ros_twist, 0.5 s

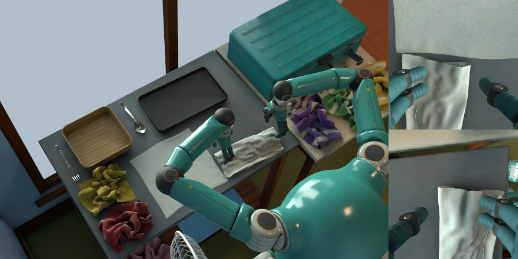R 462 -128 843, -3 0 -100, -100 2 3, 62, tips 0 -40 146, 12 39 147, -12 39 147. L 477 115 843, -1 0 -100, 100 -1 -1, 63, tips 0 41 145, 12 -39 146, -12 -39 147. Base. Camera -211 707 2466, 43 -29 -85, -53 -85 2

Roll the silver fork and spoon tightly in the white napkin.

right_twist: {linear: {x: -0.016, y: -0.001, z: -0.031}, angular: {x: 0.00, y: 0.00, z: 0.00}}
right_gripper: {position: 0.068}
right_thumb: {thumb_x: 0.000, thumb_y: -0.005, thumb_z: -0.001}
right_index: {index_x: 0.000, index_y: 0.005, index_z: -0.001}
right_middle: {middle_x: 0.000, middle_y: 0.006, middle_z: 0.000}
left_twist: {linear: {x: 0.002, y: -0.004, z: -0.033}, angular: {x: 0.01, y: 0.01, z: -0.02}}
left_gripper: {position: 0.050}
left_thumb: {thumb_x: 0.000, thumb_y: -0.011, thumb_z: 0.000}
left_index: {index_x: 0.000, index_y: 0.010, index_z: 0.000}
left_middle: {middle_x: 0.000, middle_y: 0.010, middle_z: -0.001}
cmd_vel: {linear: {x: 0.000, y: 0.000}, angular: {z: 0.000}}
